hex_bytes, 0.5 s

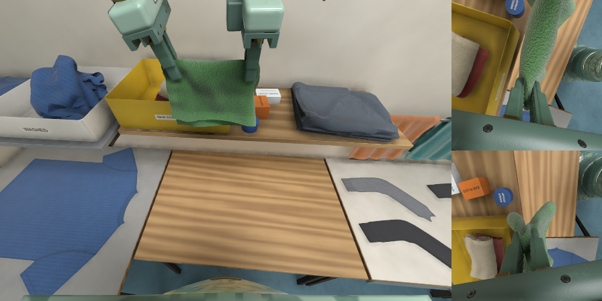R 46 152 340, 0 98 18, 4 18 -98, 11. L -98 150 343, 23 96 17, 3 17 -99, 10. Base. Head 0 48. Camera 826, 0 74 67, 100 0 0

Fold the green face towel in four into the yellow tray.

7FC7FE801800800800F1A7FD8067F97FB8047E9F1B902C06838800800
